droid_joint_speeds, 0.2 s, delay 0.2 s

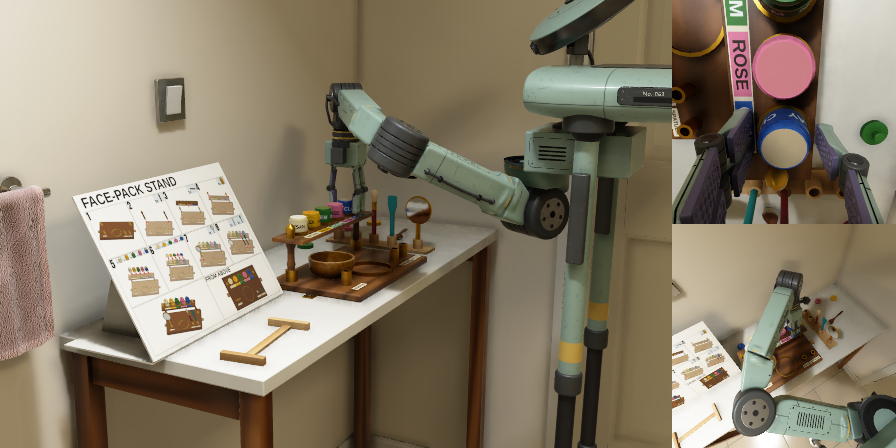R joints -58 113 74 105 63 98 39, 667 -1 935, 0 0 -100, 100 -2 0, 53. Torso joints 544. Base. Camera -208 1742 1324, 45 -87 -22, -89 -46 0

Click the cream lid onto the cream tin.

[0.04, 0.17, -0.18, -0.29, -0.17, 0.24, 0.10, 0.56, 0.000, 0.000, 0.000, 0.00]
